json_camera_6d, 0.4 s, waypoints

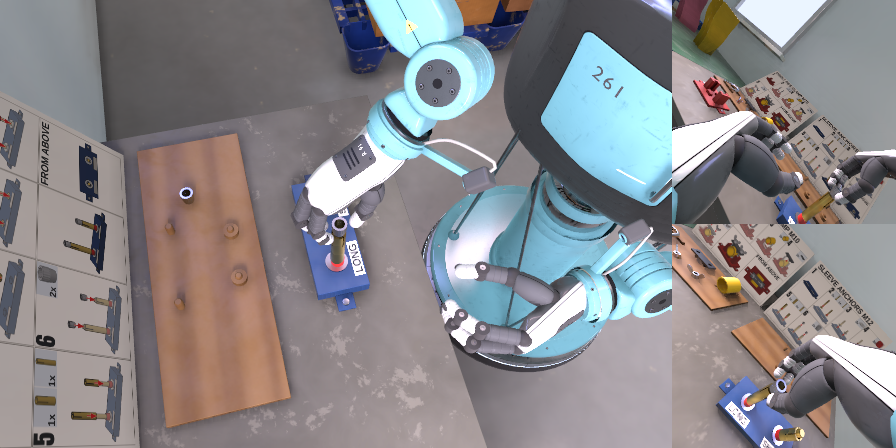R 5 1 662, -3 45 89, -93 31 -19, 24, tips 15 27 125, 24 66 126, 6 66 125. L 139 76 636, -92 -35 15, 38 -82 43, 31, tips 15 -23 124, 21 -70 125, 4 -70 125. Base. Camera 720, 3 -45 -89
{"right": {"position": [0.005, 0.001, 0.662], "rotation": [0.362, 0.836, -0.413, -0.932, 0.310, -0.189], "gripper": 0.024, "thumb": [0.015, 0.027, 0.125], "index": [0.024, 0.066, 0.126], "middle": [0.006, 0.066, 0.125]}, "left": {"position": [0.139, 0.076, 0.636], "rotation": [0.025, -0.455, -0.890, 0.379, -0.819, 0.430], "gripper": 0.031, "thumb": [0.015, -0.023, 0.124], "index": [0.021, -0.070, 0.125], "middle": [0.004, -0.070, 0.125]}, "base": [0.000, 0.000, 0.000]}

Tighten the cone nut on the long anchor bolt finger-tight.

{"right": {"position": [0.005, 0.000, 0.662], "rotation": [0.929, 0.340, -0.146, -0.369, 0.824, -0.430], "gripper": 0.024, "thumb": [0.015, 0.027, 0.125], "index": [0.024, 0.066, 0.126], "middle": [0.006, 0.066, 0.125]}, "left": {"position": [0.139, 0.076, 0.636], "rotation": [0.025, -0.455, -0.890, 0.378, -0.820, 0.430], "gripper": 0.032, "thumb": [0.015, -0.024, 0.124], "index": [0.021, -0.069, 0.126], "middle": [0.004, -0.070, 0.125]}, "base": [0.000, 0.000, 0.000]}
